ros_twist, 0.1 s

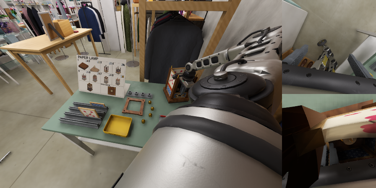R 184 -638 93, 0 0 -100, 73 -68 0, 5. L 240 400 331, 0 0 -100, 79 -62 0, 110. Base. Head -50 45. Camera 92 -62 574, 46 -54 -71, -77 -64 0

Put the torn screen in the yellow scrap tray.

right_twist: {linear: {x: 0.000, y: 0.003, z: 0.049}, angular: {x: 0.00, y: 0.00, z: 0.00}}
right_gripper: {position: 0.000}
left_twist: {linear: {x: 0.000, y: 0.000, z: 0.000}, angular: {x: 0.00, y: 0.00, z: 0.00}}
left_gripper: {position: 0.110}
cmd_vel: {linear: {x: 0.000, y: 0.000}, angular: {z: 0.00}}
head: {pan: 0.00, tilt: 0.00}
